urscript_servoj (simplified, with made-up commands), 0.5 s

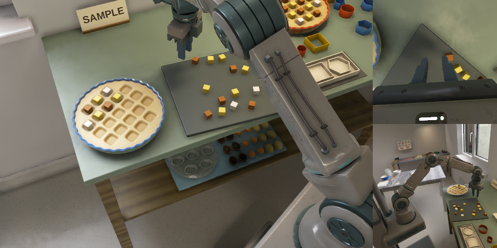R joints 0 48 -29 76 24 62 -46, 651 -173 82, 0 0 -100, 25 -97 0, 27. Torso joints 456. Camera 107 407 829, 40 -43 -81, -73 -68 1
servoj([-0.0042, 0.8342, -0.4976, 1.3183, 0.4119, 1.0899, -0.7975])
rq_move(192)
set_torso([0.456])

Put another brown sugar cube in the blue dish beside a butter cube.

servoj([0.0773, 0.8688, -0.4729, 1.3045, 0.4134, 1.0662, -0.8871])
